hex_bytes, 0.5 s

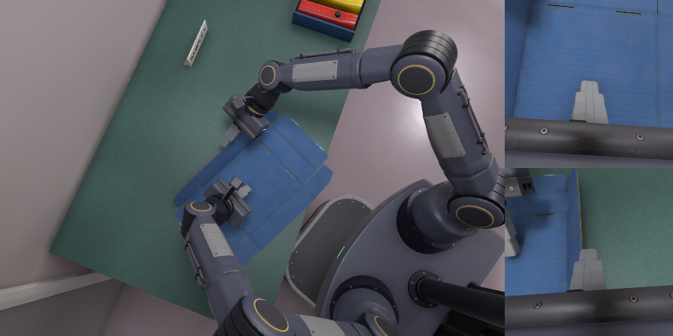R -78 917 246, -58 64 -51, -68 -2 74, 0. L -27 955 123, 42 81 40, 68 0 -73, 0. Base. Camera 972, -1 98 19, 100 1 0

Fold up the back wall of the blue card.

7DD5F282080E80A805FFF800800800800800800FFF800800800
